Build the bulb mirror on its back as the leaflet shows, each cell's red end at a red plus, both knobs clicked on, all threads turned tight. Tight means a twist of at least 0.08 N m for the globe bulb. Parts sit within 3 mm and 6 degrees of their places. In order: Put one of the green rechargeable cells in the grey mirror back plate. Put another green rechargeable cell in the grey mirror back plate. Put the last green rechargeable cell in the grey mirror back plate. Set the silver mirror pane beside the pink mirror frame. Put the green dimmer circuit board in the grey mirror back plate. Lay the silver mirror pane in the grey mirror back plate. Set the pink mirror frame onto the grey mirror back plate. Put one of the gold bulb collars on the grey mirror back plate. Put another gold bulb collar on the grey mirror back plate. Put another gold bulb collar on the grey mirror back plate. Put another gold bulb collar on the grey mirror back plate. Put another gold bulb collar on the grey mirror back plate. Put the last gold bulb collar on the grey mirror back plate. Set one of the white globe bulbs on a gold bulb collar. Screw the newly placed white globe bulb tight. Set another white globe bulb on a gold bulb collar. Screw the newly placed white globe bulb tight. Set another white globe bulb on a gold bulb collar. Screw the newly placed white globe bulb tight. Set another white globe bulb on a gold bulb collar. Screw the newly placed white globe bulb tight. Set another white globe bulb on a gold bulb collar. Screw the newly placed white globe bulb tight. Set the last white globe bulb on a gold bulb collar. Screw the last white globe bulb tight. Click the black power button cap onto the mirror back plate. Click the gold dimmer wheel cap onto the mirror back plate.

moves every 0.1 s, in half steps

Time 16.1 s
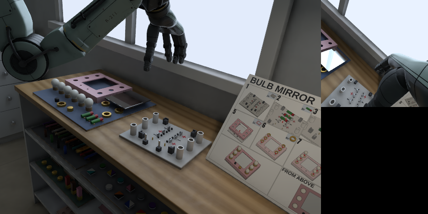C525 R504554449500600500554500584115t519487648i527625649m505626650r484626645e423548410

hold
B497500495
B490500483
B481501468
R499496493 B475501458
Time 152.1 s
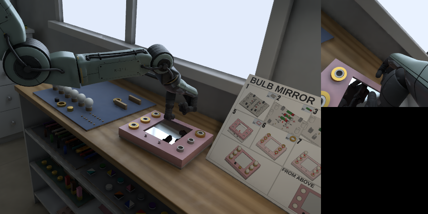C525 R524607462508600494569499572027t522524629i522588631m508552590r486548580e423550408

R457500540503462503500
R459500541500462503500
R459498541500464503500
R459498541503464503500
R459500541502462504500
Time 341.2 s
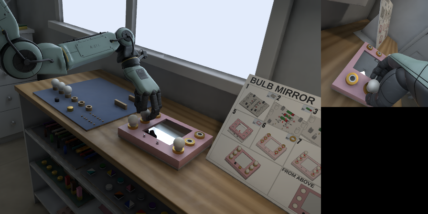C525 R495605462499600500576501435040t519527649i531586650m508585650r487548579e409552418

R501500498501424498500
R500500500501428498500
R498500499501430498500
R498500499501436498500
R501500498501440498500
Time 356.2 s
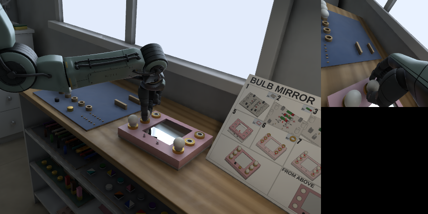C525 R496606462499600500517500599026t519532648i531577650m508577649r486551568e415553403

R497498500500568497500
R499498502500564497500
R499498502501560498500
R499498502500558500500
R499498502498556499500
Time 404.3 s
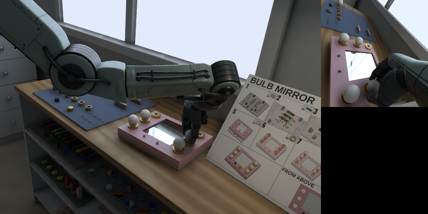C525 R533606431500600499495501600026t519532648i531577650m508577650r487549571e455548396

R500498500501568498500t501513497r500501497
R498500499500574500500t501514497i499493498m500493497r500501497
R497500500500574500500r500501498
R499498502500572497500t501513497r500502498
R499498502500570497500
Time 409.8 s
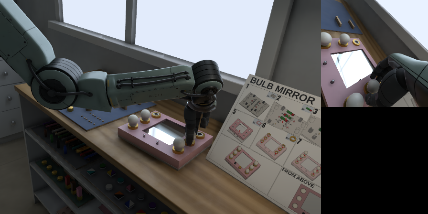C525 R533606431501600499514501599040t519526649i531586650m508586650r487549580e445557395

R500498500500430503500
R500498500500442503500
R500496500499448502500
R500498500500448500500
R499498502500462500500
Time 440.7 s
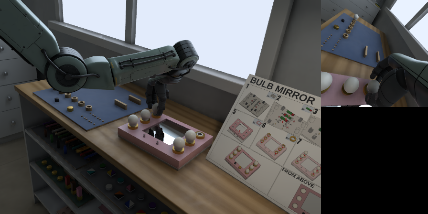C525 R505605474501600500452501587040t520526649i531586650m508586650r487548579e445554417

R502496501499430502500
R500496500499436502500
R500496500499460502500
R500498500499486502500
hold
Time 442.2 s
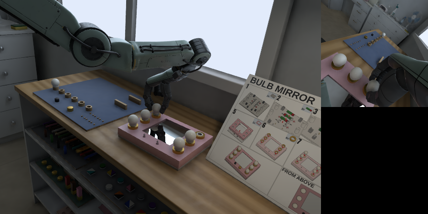C525 R505605474500600500418500557026t520532649i531576650m508577650r487548577e456540425

R500498500500504500500i499492498m499493497r500500496
R500498500500528500500r500500497
R500498500500554500500r500500497
R500498500501568498500r500501497
R500498500501576498500
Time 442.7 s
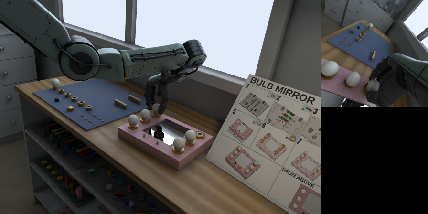C525 R505605474500600499443501582025t519532648i531576650m508577650r487549572e448550419

R500498500501580498500t502515497m500494498r500501497
R500498500501580498500
R500498500501580498500r500501497
R499498502501578498500
R499498502500574500500
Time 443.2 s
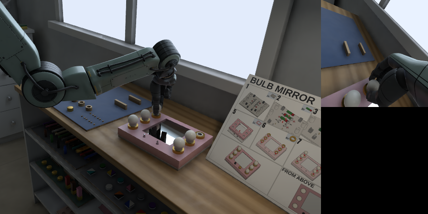C525 R506605474500600500517500599025t520532649i531576650m508577650r487550568e428566410

R499498502500572500500r500501499
R499498502501570498500
R497498500501566498500
R499498502498564499500
R499498502498564499500
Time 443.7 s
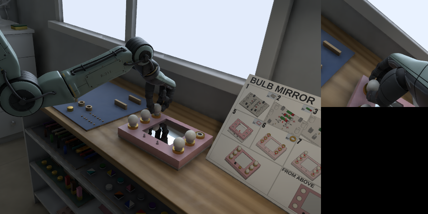C525 R505605474500600500574500567025t519533649i532576650m508577650r487551567e415572409

R499498502498564499500
R499498502498564499500
R499498502498566499500
R500498500500566500500
R500498500500566500500
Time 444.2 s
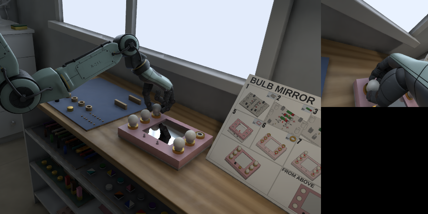C525 R505605474500600501600499510025t519533649i532576650m508577650r487551567e411572414

R499498502497570500500
R499498502497572500500
R499498502499574502500
R499496502499578502500t503514496i498491497
R499496502497580503500t503513497i498492498
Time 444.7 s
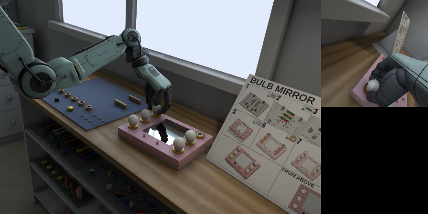C525 R505605474501600501582500442025t519533649i531577650m508577650r487551567e418565427

R499498502496556502500t501506499i499496499m500497499
R499498502497522500500t499500500i501500500m500501500
R500498500499504502500t500499500i500501500
Ri500501500m500501500
Rt500499500
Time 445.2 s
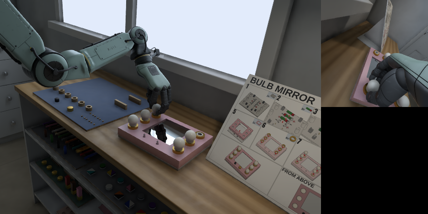C525 R506605474501600500565500424029t519531649i532578651m508579650r487551567e423561433

Rt500498500i500502500m500502500
Rt500495500i500506500m500505500r500499502
Rt500499500i500503500m500502500r500499504
Rt500497500i500504500m500504500r500498506
Ri499503500r500499506
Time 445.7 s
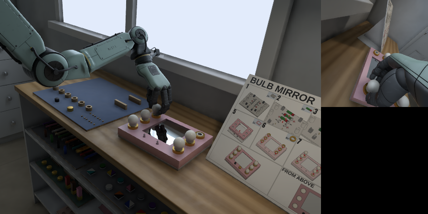C525 R506605474501600500565500424036t519528649i532583651m508583650r487550571e423560433

Rr500499506
Rt501500500r500499506
hold
R498500499500490500500i500500499
R498500499500458500500r500500501
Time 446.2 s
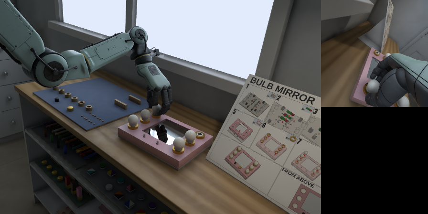C525 R505605474500600500567500426040t520527649i531586650m508585650r487548579e423561432

R500500500500430500500
R500500500500422500500
R500500500500424500500
R500500500501426498500
R500500500501430498500
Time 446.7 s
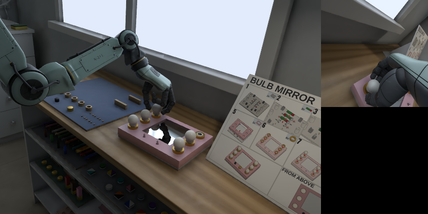C525 R505605474500600499599500487040t520527649i531586650m508585650r487548579e413570418

R498500499503432500500
R500498500503432500500
R500498500501434498500
R500500500500434500500
R502500501502434501500
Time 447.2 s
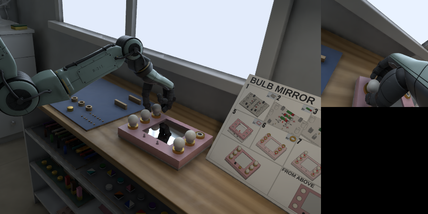C525 R505605474501600499587500550040t520527649i531586650m508585650r487548579e412572410

R503498500502436501500
R501500498502436501500
R500500500502434501500
R500498500502432501500
R502498501502428501500
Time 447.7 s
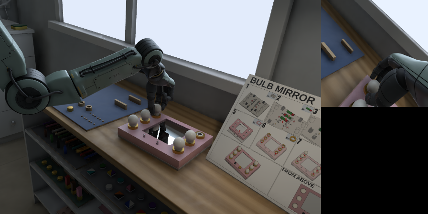C525 R505605474501600499540500592040t520527649i531586650m508585650r487548579e422569409

R503500500500424503500
R501500498499422502500
R500498500499420502500
R500498500500418503500
R502496501500418503500
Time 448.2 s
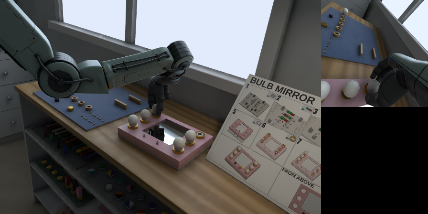C525 R505605474501600500466501594040t520527649i531586650m508585650r487548579e441557415

R502496501499424502500
R500496500499430502500
R500498500499436502500
R499498502499460502500
hold
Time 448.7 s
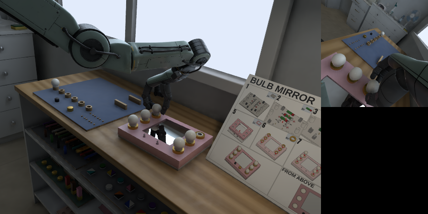C525 R505605474500600500418500557040t520527649i531586650m508585650r487548579e456540425

R498498499500498500500
Rt500502499m500497499
Rt500506499i500496500m500494499
Rt500505500
Rt500499500i500496500m500495500
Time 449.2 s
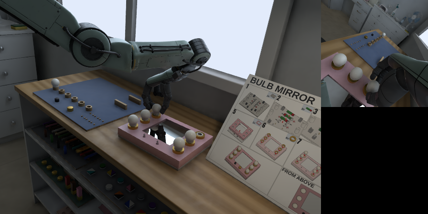C525 R505605474500600500418500557033t520530648i531583650m508580649r487548579e456540425

R500500500i500496500m500496500
Ri500496500m500496500
Ri500496500m501500500
Ri500496500
Ri500496500m500501500
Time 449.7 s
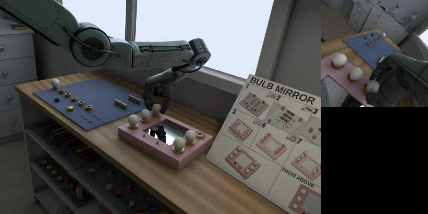C525 R505605474500600500418500557031t520528648i531577650m509578650r487548579e456540425

Rt500501500i500501500m500499500
Rt500507499i499498499m500496499r500500499
Rt501512498i499496498m500494498r500500496
R500500500500504500500t501509498i499496499m500495498
R500500500500526500500i500495499m499495498r500500496
R500500500500552500500t500508498r500500497
R500498500500566500500t500509498m500495498r500500497
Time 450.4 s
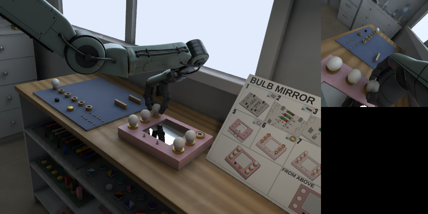C525 R505605474500600499431501572027t520531648i531576650m508577649r487548574e451546421

R500500500501574498500t501511498i499495499m500494498r500501497
R500500500501580498500t501512498i499494499m500493498r500501497
R498498499501580498500r500501497
R500500500501580498500i499493498r500501497
R500500500501580498500t502512497
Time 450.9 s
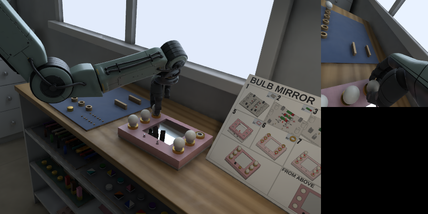C525 R505605474500600499500501600026t519531648i531576650m508577650r487550569e433563412

R498500499501576498500
R498500499501574498500r500502499
R498498499500570500500
R498498499498566499500
R498498499498566499500
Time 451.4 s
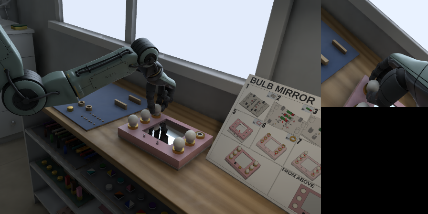C525 R506605474500600500564500577026t519532648i531576650m508577650r487552568e417571409

R497498500498564499500
R497498500498564499500
R497498500498564499500
R497498500498564499500
R497498500498566499500
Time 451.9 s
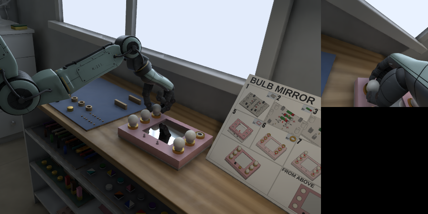C525 R506605474500600501597500524026t519532648i531577650m508577650r487552568e411572412

R497498500498568499500
R499498502497570500500
R499498502499572502500
R499498502499574502500
R499498502497576500500
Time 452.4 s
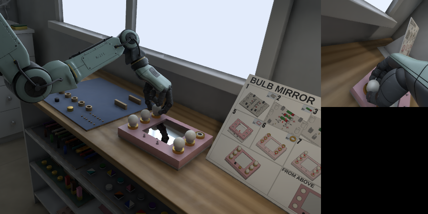C525 R506605474500600501590500457026t520532648i531577650m508577650r487552568e416567424

R499498502497580500500t502511498
R499498502499560502500t501505499i499497499m500497499
R499498502499526502500t499500500i500501500m500501500
Rt500499500
R499500502i500501500m500501500
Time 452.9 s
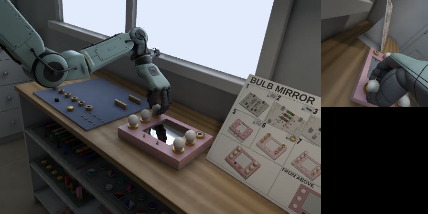C525 R506605474501600500564500423029t519530648i531578650m508578650r487552568e423561433

Rt500499500
Rt500498500i500501500m500501500
Rt500497500i500503500m500503500
Rt500498500i500502500m500502500
Rt500497500i500505500m500505500r500499502
Ri500505500m500505500r500497507
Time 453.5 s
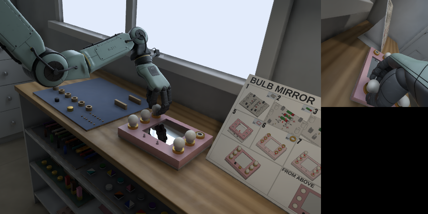C525 R505605474501600500564500424036t519527648i531582650m508582650r487552568e423561433

Rt500499501r500497508
R500500500500490500500r500498508
R500500500500458500500r500499505
R498500499500430500500r500500503
R498498499500422500500r500500502
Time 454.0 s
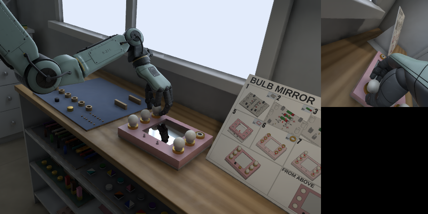C525 R505606474500600500584500446041t519526649i531586650m508586650r487548578e418565427

R500498497500424500500
R500500500501426498500
R500502500501428498500
R500500500500430500500
R500500500500432500500
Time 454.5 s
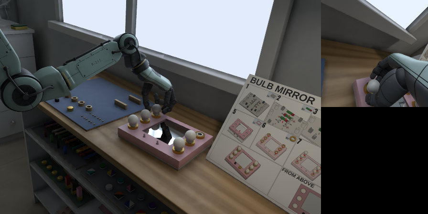C525 R505605474500600499599500514041t519526649i531586650m508586650r487548580e411572414

R500500500503434500500
R501500498503436500500
R501500498502436501500
R500498500502436501500
R500498500502434501500
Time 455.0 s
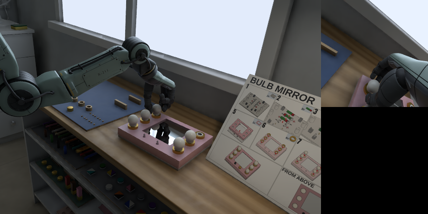C525 R505605474501600499572500569041t519526649i531586650m508586650r487548580e415572409

R500500500502434501500
R503500500502432501500
R503500500502428501500
R500498500502424501500
R500498500499422502500
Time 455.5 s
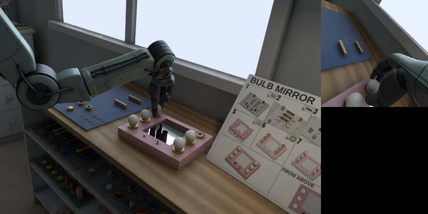C525 R505606474501600500512500599041t519526649i531586650m508586650r487548580e429566410

R500498500499420502500
R501498498500420503500
R503498500500420503500
R502498501499424502500
R499498502499428502500
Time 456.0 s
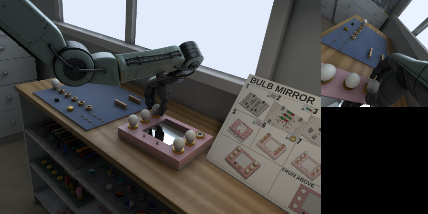C525 R506606474501600500440500580041t519526649i531586650m508586650r487548580e448550419

R498498499499434502500
R500496500499460502500
hold
R498498499500498500500
Rt500503500i500498500m500498500
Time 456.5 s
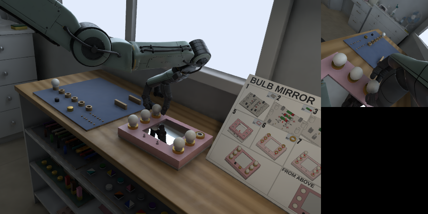C525 R505605474500600500418500557041t519526649i531586650m508586650r487548580e456540425

Rt500507500i500495500m500494500
Ri500494500
Rt500506500i500494500m500494500
Rt500500499i500494500m500494500
R499500502i500494500m500494499
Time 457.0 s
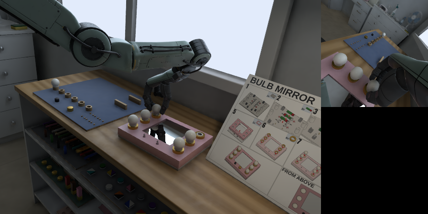C525 R505605474500600500418500557029t519531649i531578650m508579651r487548580e456540425

Ri500497500m500499499
Rt501509498i499499499m500498498r500500499
Rt501516497i499497498m500496498r500500497
Rt501517497i499496498m500494498r500500496
R500498500500504500500t501513498i499496499m500495499
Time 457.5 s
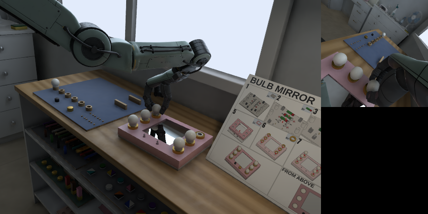C525 R505605474500600500418500557026t519532649i531577650m508578650r487549577e456540425

R499500502500526500500i499495499r500500497
R499500502500552500500m499494498r500500497
R499500502500566500500t500514497i499494499r500500497
R499500502500574500500t501515496i499493498m499493497r500501497
R500500500501578498500t501516496r500501497
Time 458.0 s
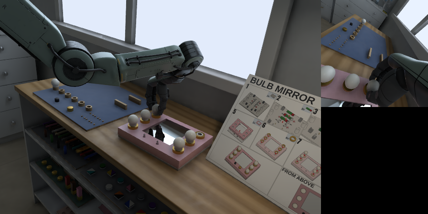C525 R505605474500600499454501589026t519532649i531577650m508577650r487549572e445554417

R500500500501580498500r500501497
R500500500501582498500r500501497
R499500502501580498500
R499500502501576498500
R500500500500572500500m500493498r500502499
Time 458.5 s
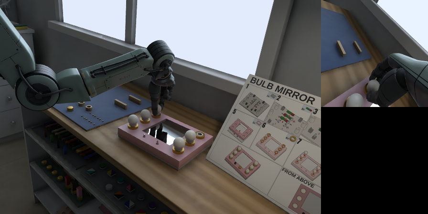C525 R505606474500600500530500596026t519532649i531577650m508577650r487550568e425568410

R500498500500568500500
R500498500500566497500
R499498502500566497500
R499498502500564500500
R500498500500564500500
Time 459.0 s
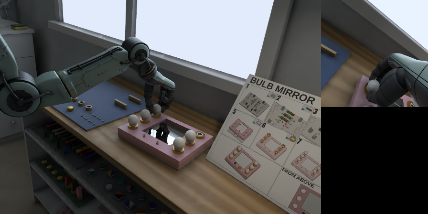C525 R505606474500600500581500558026t519533649i531577650m508578650r487552568e413572409

R500498500498564499500
R500498500498564499500
R500498500500566500500
R500498500500568500500
R500498500499570502500
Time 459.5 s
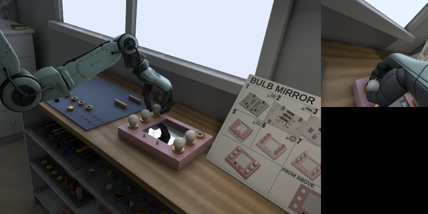C525 R505606474500600501600500498026t519533649i531577650m508578650r487552568e412571416

R500498500499572502500
R500498500498574499500
R500498500498576499500
R500498500499578502500t500514496
R500498500499558502500t500507499i499497499m500497499
